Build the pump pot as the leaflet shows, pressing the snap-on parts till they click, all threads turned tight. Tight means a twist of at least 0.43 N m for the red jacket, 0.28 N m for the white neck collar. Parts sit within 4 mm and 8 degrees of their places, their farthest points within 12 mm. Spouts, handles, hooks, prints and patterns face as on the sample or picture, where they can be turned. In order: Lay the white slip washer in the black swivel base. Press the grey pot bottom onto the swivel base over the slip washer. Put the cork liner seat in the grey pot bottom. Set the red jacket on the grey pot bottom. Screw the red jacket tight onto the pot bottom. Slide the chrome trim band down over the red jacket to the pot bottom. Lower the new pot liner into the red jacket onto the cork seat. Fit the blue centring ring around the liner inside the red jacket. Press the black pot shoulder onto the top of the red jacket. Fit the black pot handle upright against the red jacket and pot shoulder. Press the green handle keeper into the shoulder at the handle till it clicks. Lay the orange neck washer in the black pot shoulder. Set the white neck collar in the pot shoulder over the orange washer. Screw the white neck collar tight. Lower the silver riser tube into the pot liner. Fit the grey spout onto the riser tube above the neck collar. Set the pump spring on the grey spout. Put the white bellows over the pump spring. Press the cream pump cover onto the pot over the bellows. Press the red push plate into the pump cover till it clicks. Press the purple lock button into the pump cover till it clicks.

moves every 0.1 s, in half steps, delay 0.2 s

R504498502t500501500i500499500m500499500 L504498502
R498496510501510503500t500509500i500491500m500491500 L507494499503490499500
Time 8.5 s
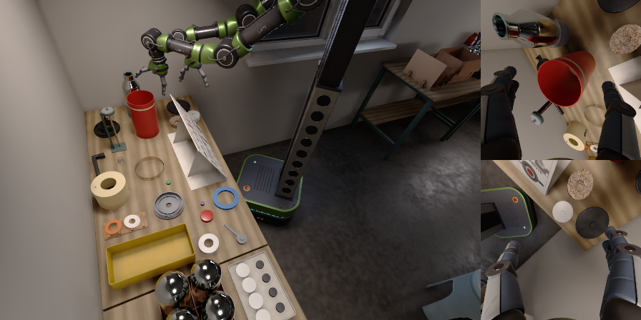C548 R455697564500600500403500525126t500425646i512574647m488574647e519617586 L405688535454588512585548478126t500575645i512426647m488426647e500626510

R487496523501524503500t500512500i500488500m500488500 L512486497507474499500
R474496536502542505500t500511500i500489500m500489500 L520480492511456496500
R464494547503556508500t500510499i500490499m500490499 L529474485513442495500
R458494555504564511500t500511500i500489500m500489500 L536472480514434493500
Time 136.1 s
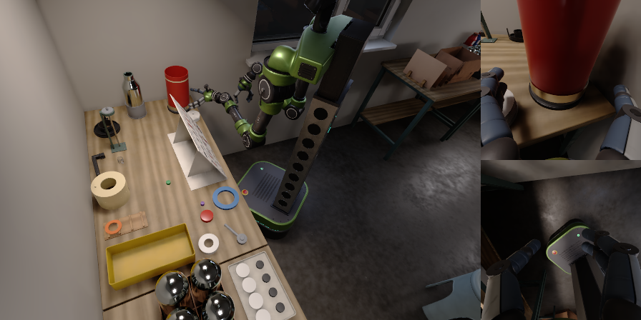C548 R528752609500600500591500541064t500459646i512540647m488540647e609738577 L445743590402520492491498600126t500590637i512413638m488412638e541736501

R502492498e500494500 L500492500e500492502
R502484498e500484500 L500484500e500484502
R500474498e500474500 L500474500e500474502
R500466498e500466500 L502466498e500466500
R500458498e500456500 L502456498e500456500
R500448500e498450500 L502448498e500450500
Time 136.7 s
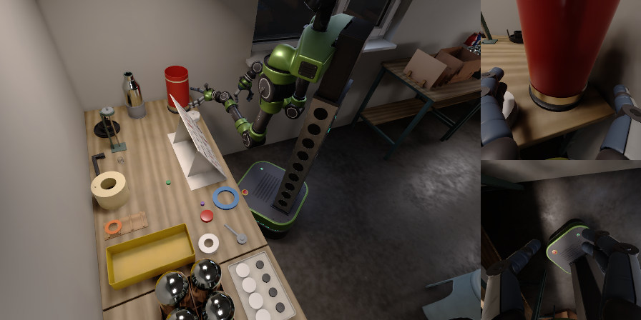C548 R528750609500600500591500541064t500459646i512540647m488540647e609736577 L445741590402520492491498600126t500590637i512413638m488412638e541734501

R502440500e496446501 L500440498e500446500
R502432498e493446505 L500432498e500446500
R502436498e495446503 L500434498e500446500
R500438498e495446503 L500438498e500446500
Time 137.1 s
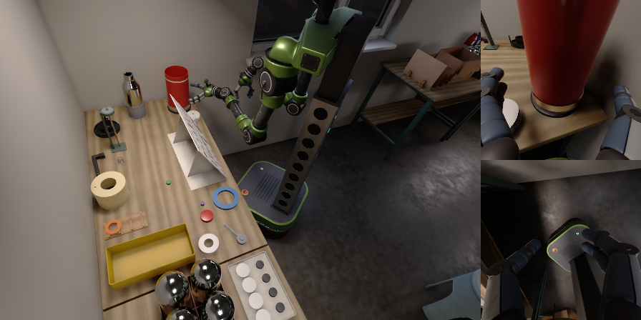C548 R528742609500600500591500541064t500459646i512540647m488540647e609728577 L445733590402520492491498600126t500590637i512413638m488412638e541726501

R500444498e498446502 L500442498e500446500
R500448498e500446500 L502446498e500446500
R500448498e500446500 L502446498e500446500
R502446498e500446500 L502446498e500446500
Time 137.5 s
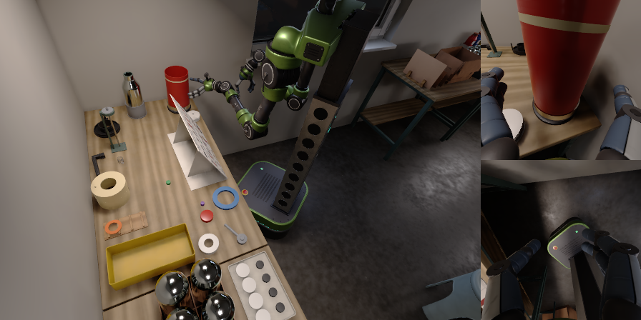C548 R528732609500600500591500541064t500459646i512540647m488540647e608720577 L445723590402520492491498600126t500590637i512413638m488412638e541717501

R502446498e500446500 L500446498e500446500
R502444498e498446502 L500444498e500446502
R500444498e498446502 L500446498e500446502
R500446498e498446502 L502446498e500446502
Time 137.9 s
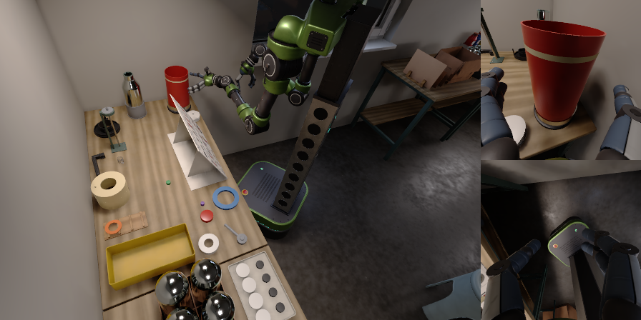C548 R528723609500600500591500541064t500459646i512540647m488540647e608711577 L445714590402520492491498600126t500590637i512413638m488412638e541708501

R500446498e500446500 L502446498e500446500
R502444498e498446500 L502444498e500446502
R502444498e498446502 L500444498e500446502
R502444498e498446502 L500444498e500446502
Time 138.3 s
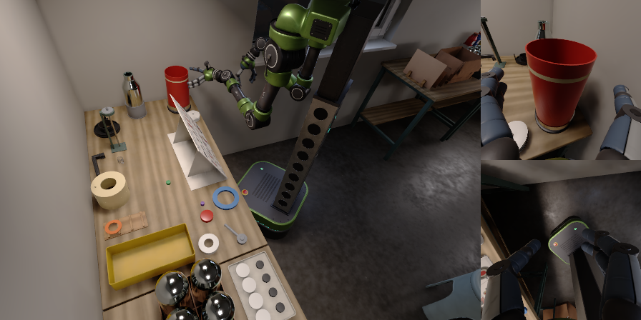C548 R528714609500600500591500541064t500459646i512540647m488540647e608702577 L445705590402520492491498600126t500590637i512413638m488412638e541700501

R500446500e500446500 L500446498e500446502
R500448500e500446500 L500446498e500444502
R500446498e500444500 L502444498e500444502
R502446498e500444500 L502444498e500444502
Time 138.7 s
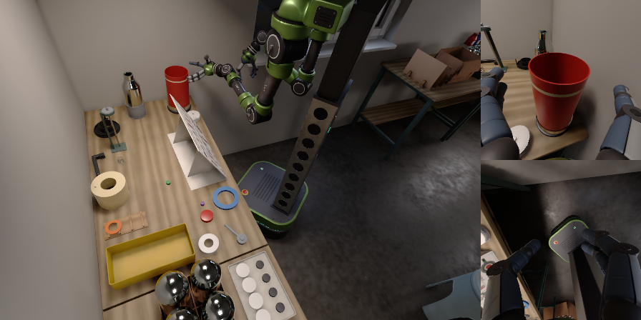C548 R528705609500600500591500541064t500459646i512540647m488540647e608693577 L445696590402520492491498600126t500590637i512413638m488412638e541691501

R502442498e500444500 L502442498e500444502
R502442498e498444502 L502442498e500444502
R500444498e498444500 L500444498e500444502
R500444498e500444500 L500444498e500444502
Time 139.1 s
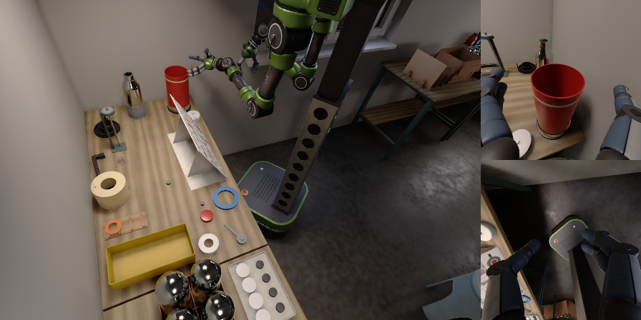C548 R528697609500600500591500541064t500459646i512540647m488540647e608684577 L445689590402520492491498600126t500590637i512413638m488412638e541682501

R500442498e498444502 L500442498e500444502
R502442498e498444502 L500442498e500444502
R502442498e498446502 L502442498e500444502
R502446498e500446500 L502446498e500446502
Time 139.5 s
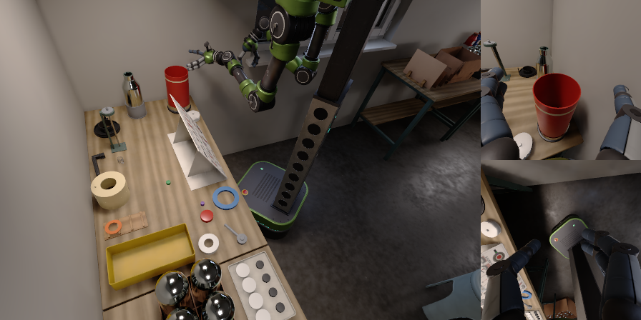C548 R528687609500600500591500541064t500459646i512540647m488540647e608675577 L445678590402520492491498600126t500590637i512413638m488412638e541673501

R500448498e500446500 L502446498e500446500
R500448498e500446500 L502446498e500446500
R500446498e500446500 L500444498e500446500
R502444498e500446500 L500444498e500446502
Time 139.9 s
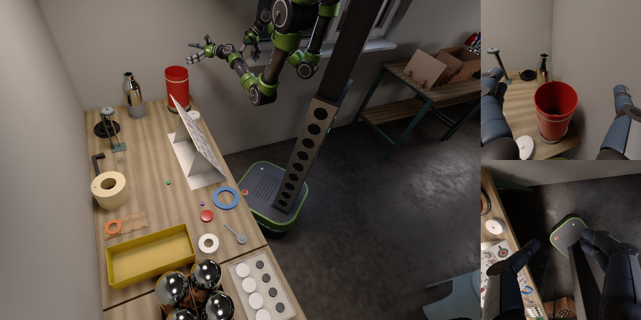C548 R528679609500600500591500541064t500459646i512540647m488540647e608666577 L445670590402520492491498600126t500590637i512413638m488412638e541664501

R502446498e500446500 L500448498e500446502
R502452498e502446498 L502454498e500446500
R500462498e505450497 L502462498e500452500
R500472498e504464499 L502472498e500464500
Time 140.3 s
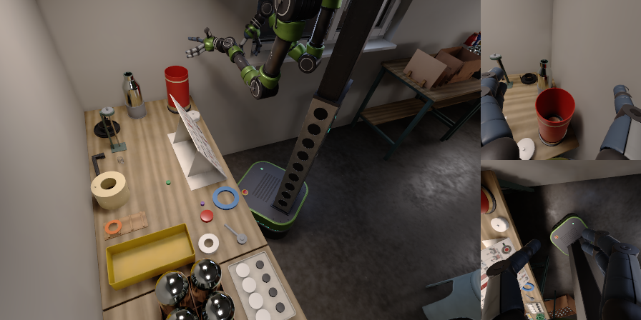C548 R528669609500600500591500541064t500459646i512540647m488540647e608657577 L445660590402520492491498600126t500590637i512413638m488412638e541655501

R500482498e502478498 L502482498e500478500
R502490498
L500494498
hold
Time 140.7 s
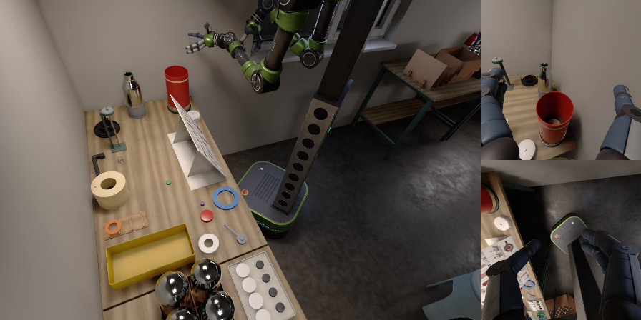C548 R528664609500600500591500541064t500459646i512540647m488540647e609650577 L445656590402520492491498600126t500590637i512413638m488412638e541648501

hold
B500500502
B501501507
B502503515
B503505523
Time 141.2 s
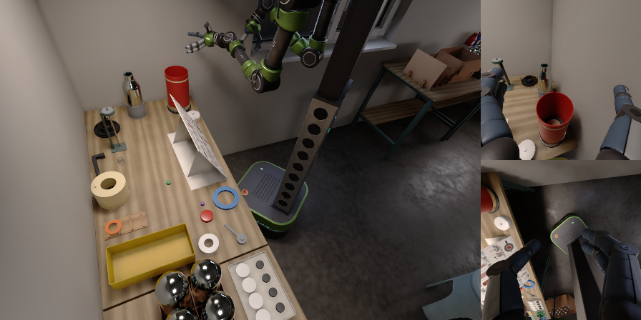C548 R528664609500600500591500541064t500459646i512540647m488540647e609650577 L445655590402520492491498600126t500590637i512413638m488412638e542648501

B503507531
B504509539
B505510547
B506511554
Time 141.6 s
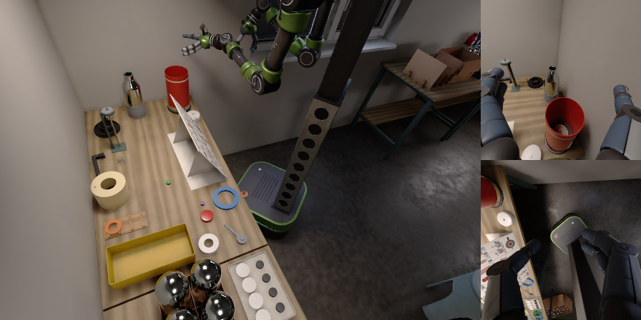C548 R523664605500600500589500545064t500459646i512540647m488540647e603650576 L440655582403520487486498599126t500590637i512413638m488412638e541648496

R501498496 Li500499500 B506512560
B506514566
B506515571
B507516575
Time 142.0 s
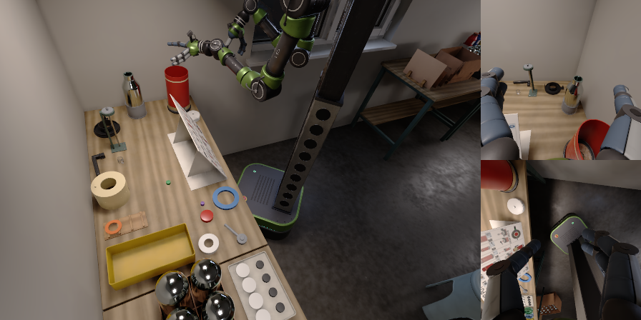C548 R504664587500600500580500560064t500459646i512540647m488540647e590650574 L427655550407520470469498595126t500590637i512412638m488412638e541648485

B508516578
B508517580
B508517582
B508518583
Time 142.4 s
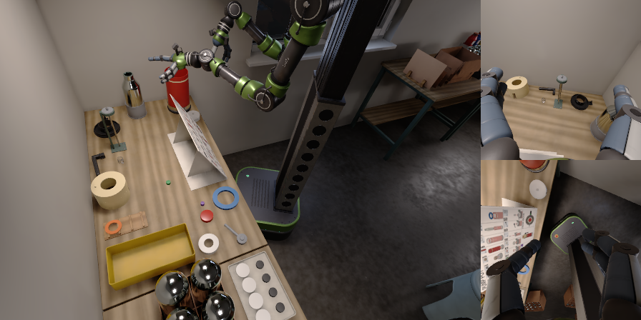C548 R486664561500600500565500576064t500459646i512540647m488540647e573650567 L419655508415520450449498586126t500590637i512411638m488412638e545648469

B508518584
B507518583
B507517581
B507516577
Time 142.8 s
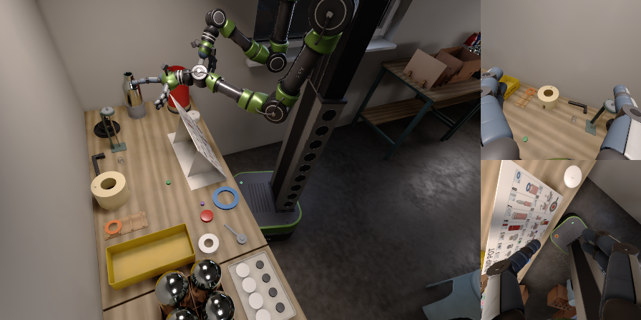C548 R473664527500600500544500590064t500459646i512540647m488540647e556650554 L421655459430520431429498571126t500590637i512412638m488412638e553648453

B508515574
B507514570
B506514565
B506513560
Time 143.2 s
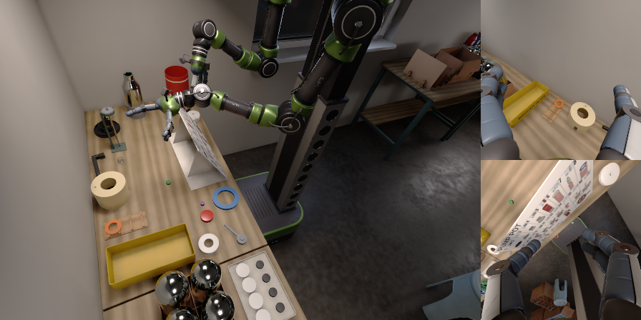C548 R469664497500600500524500597064t500459646i512540647m488540647e543650539 L432655420446520418416498555126t500590637i512412638m488412638e564648440

B506511553
B505509546
B504508539
B503507532
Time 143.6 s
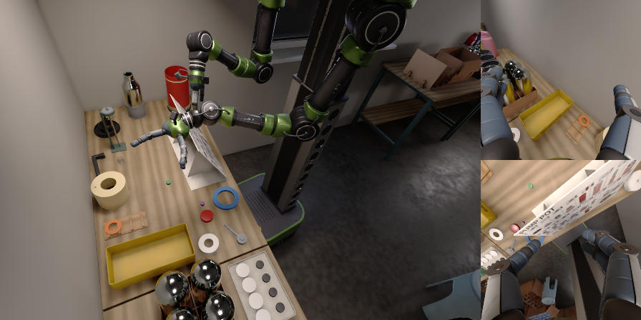C548 R471664470500600500505500600064t500459646i512540647m488540647e535650526 L449655387463520409407498538126t500590637i512412638m488412638e574648432

B502505523
B501503514
B501501506
hold
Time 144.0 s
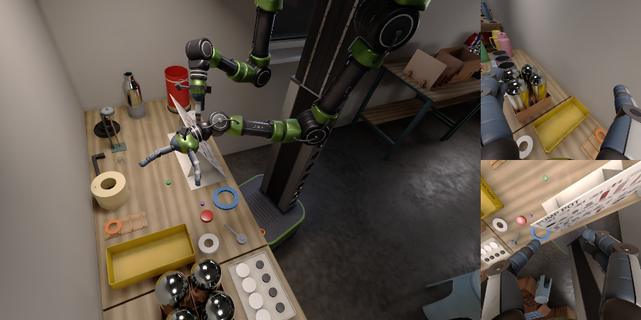C548 R474664453500600500494500600064t500459646i512540647m488540647e533650518 L463655368473520406404498527126t500590637i512412638m488412638e580648428

hold
hold
hold
hold
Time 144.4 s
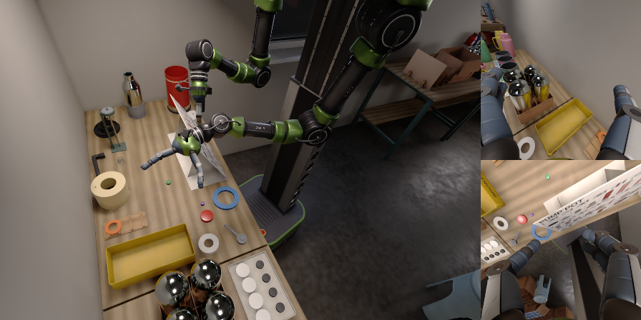C548 R475664452500600500493500600064t500459646i512540647m488540647e532650517 L464655367475520405403498526126t500590637i512412638m488412638e581648428

R477504520502510500500 L532498486509494503500t500495503i500506503m500505503
R450508541504520499500 L560496474515486506500t500487508i500514508m500514508
R420514566504532497500 L593496460524478508500t500487508i500514508
R404516581506538497500 L614494452530474509500t500488506i500511506m500512506
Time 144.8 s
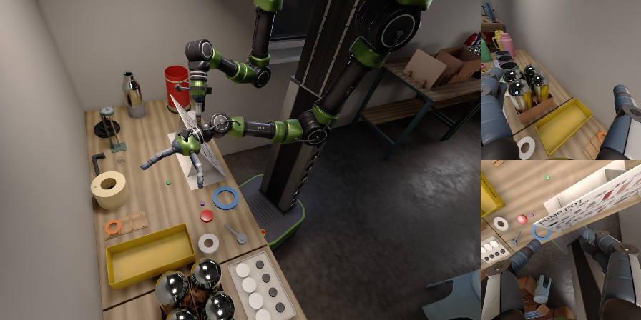C548 R474664452500600500494500600064t500459646i512540647m488540647e532650517 L465655366475521405403498525126t500589637i512412638m488413639e581648428

R396518591506540497500 L625494448534470508500t500488503i500511503m500511503
R392518593506542499500 L631492447534470508500t500489501i500510501m500510501
R390518596506542499500 L631492447534468508500t500487500i500513500m500513500
R391516598504542499500 L633492449534468510500t500488500i500512500m500511500
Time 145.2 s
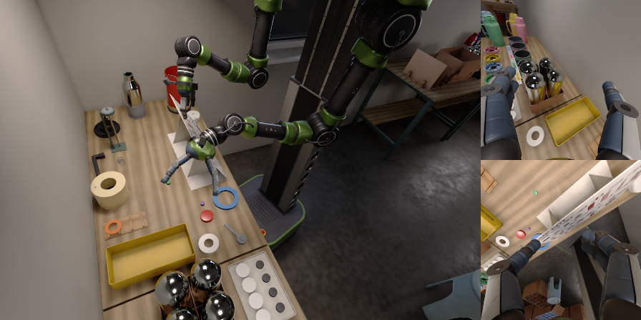C548 R459667464502600502513497599064t500459646i512540647m488540647e529650515 L482655359486535407401490511126t500574645i512427646m488427646e590649428

R393516601504542499500 L634492451534468510500t500488500i500512500m500512500
R394516603504542499500 L634492451532468511500t500488500i500512500m500512500
R396516603504542501500 L636492453532468509500t500488500i500512500m500512500
R396516603504542501500 L636492455532468509500t500488500i500512500m500512500
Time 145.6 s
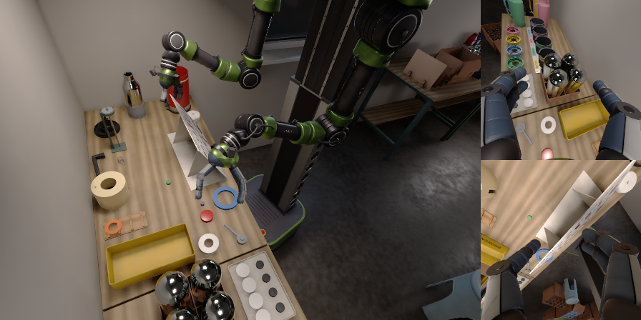C548 R444669478504600503533495594064t500459646i512540647m488540647e521649513 L501654352498550413401485494103t500560646i512440647m488440647e599650430

R398516604502542502500 L637490459532468511500t500488500i500512500m500512500
R398514606502542502500 L637490461532468511500t500488500i500512500m500512500
R399514608502542502500 L638490463530468511500t500488500i500512500m500512500
R401514608502542502500 L640492464530468509500t500488500i500512500m500512500
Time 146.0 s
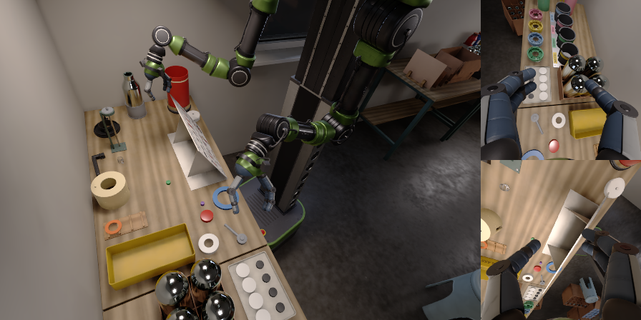C548 R426672494506600504554493584064t500459646i512540647m488540647e511648514 L523654344509566425405483474075t500546646i512454647m488454647e605650433

R401512610503542504500 L641492468528468511500t500488500i500512500m500512500
R403512610501542504500 L641492470528468511500t500498500i500502500m500502500
R403512612501542504500 L642492474526468512500t500495499i500504499m500504499
R405512611501542504500 L642492476526468512500t500499500i500501500m500501500
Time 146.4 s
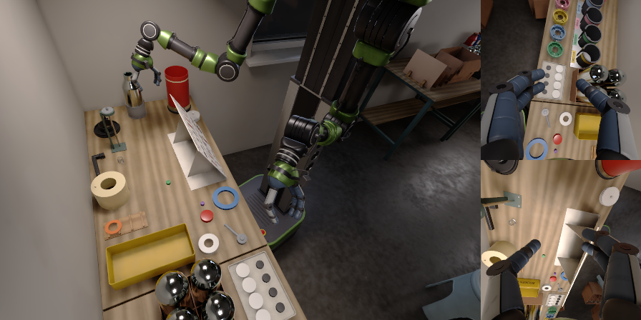C548 R407675514507600503575493566064t500459646i512540647m488540647e499645518 L548652337517580442414483452044t500531646i512469647m488469647e606650436

R405510611501542506500 L644492478524470512500t500495499i500504499m500504499
R408510613501544506500 L645494480524470512500t500497500i500502500m500503500
R410510613501544508500 L645494482522470512500m500501500
R412512612501544508500 L646494485520470513500t500496499i500503500m500503500
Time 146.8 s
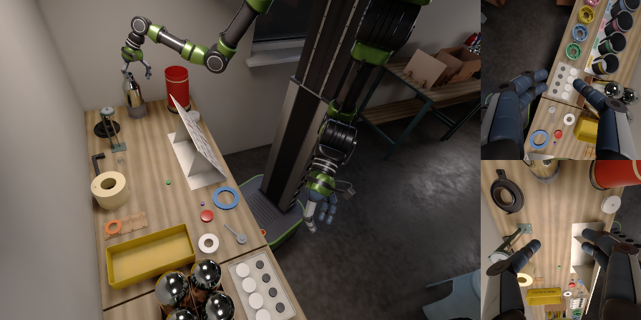C548 R391678532506600501588494547064t500459646i512540647m488540647e486639524 L571652334519589459425486435037t500527645i512472646m488472646e603650436

R417516607501544508500 L646494487520470513500t500500501i500500501m500500501
R425520598501542508500 L647494491520472513500t500497500i500502500m500503500
R442526577501534506500 L647494493518472513500t500502500m500501500
R458528554501524506500 L647494495518472513500t500501500
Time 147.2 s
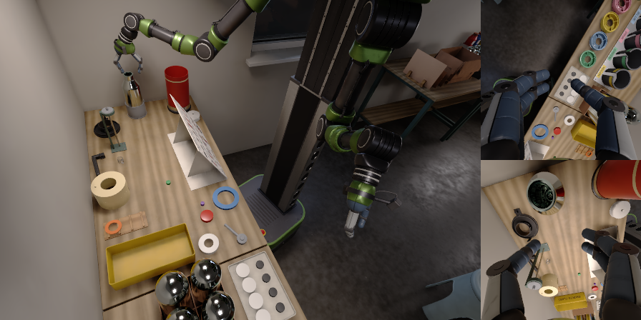C548 R376680551503600500597497523064t500459646i512540647m488540647e475630531 L595651331517595473438489422031t500524645i512475646m488475646e601650430

R479522530 L648494497516472513500i500501500
L648494499516474513500
L648494501515474514500
L647492504515474514500
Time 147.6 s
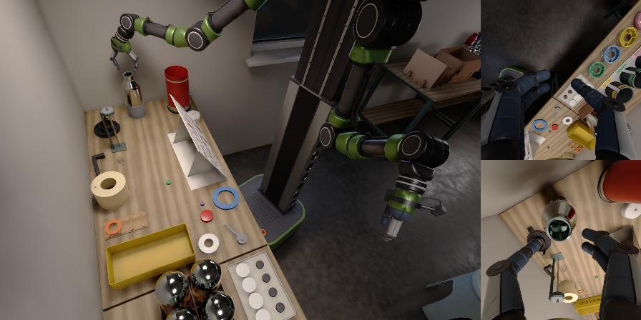C548 R368685562501600499600499508064t500459646i512540647m488540647e467623536 L618650331513598486452494413032t500525645i512476646m488476646e604649420

L639492505513476514500
L625492507510478512500
R500498500 L603494507508482511500
L578494507508486509500
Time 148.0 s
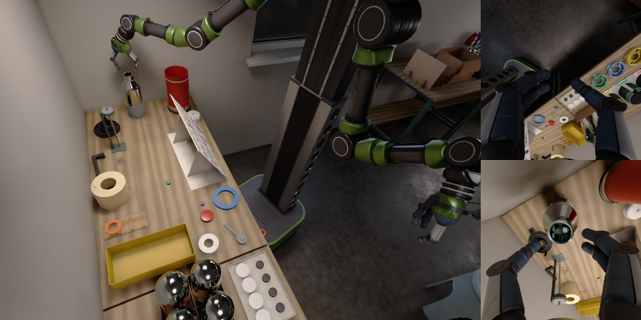C548 R368685562500600500600500507064t500459646i512540647m488540647e467622536 L641649331506600495465497406032t500525645i512476646m488476646e612647410

L549496504
hold
L511500502
hold
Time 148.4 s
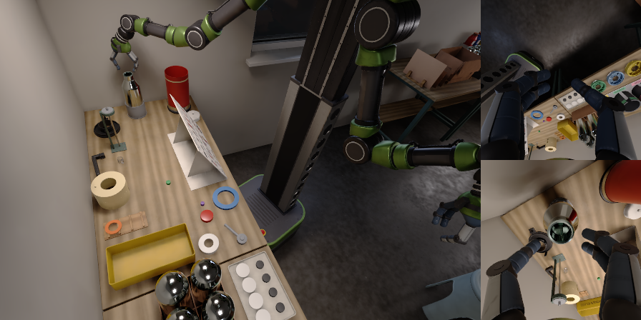C548 R368685562500600500600500507064t500459646i512540647m488540647e467622536 L656648332500600500473500404032t500525645i512476646m488476646e620644405

hold
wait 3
R504498499
L502502500
hold
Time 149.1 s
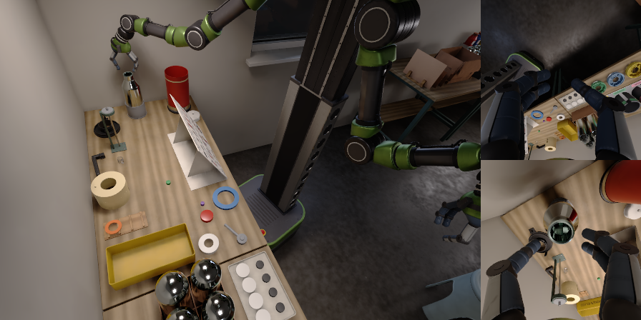C548 R368685562500600500600500507064t500459646i512540647m488540647e467622536 L657648332500600500474500403032t500525645i512476646m488476646e621644404

R502498500
hold
hold
R503516504
R503534506
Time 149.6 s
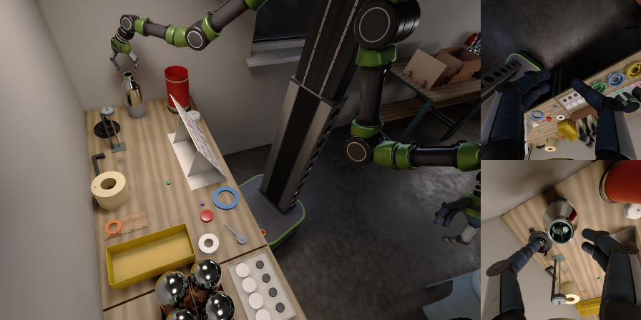C548 R368685562500600500600500507064t500459646i512540647m488540647e467623536 L657648332500600500474500403032t500525645i512476646m488476646e620644404

R503548506
R501550504
R502544502
R502536502
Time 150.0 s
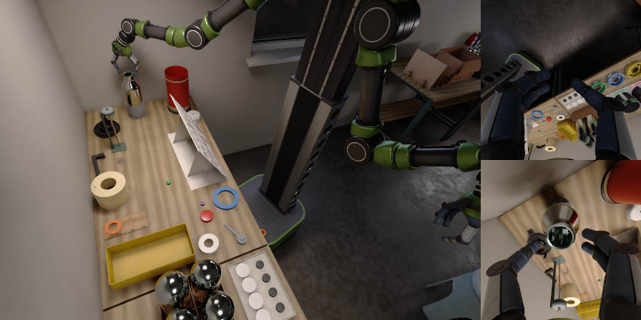C548 R368691562500600500600500507064t500459646i512540647m488540647e466622537 L657648332500600500474500403032t500525645i512476646m488476646e620644404

hold
R502510502
hold
hold
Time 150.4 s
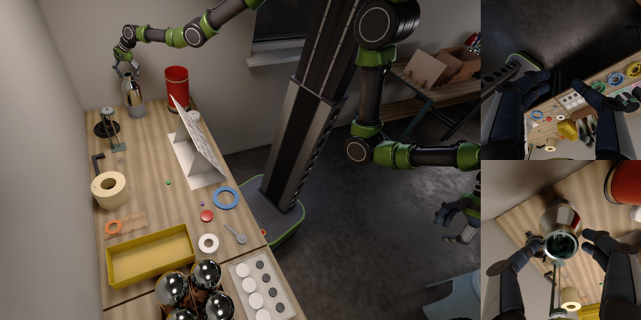C548 R368697563500600500600500507064t500459646i512540647m488540647e465620537 L656648332500600500474500403032t500525645i512476646m488476646e620644404

hold
Rt500504500i500496500m500496500
Rt500505500i500495500m500495500
Rt500505500i500495500m500495500
Rt500505500i500495500m500495500
Rt500505500i500495500m500495500
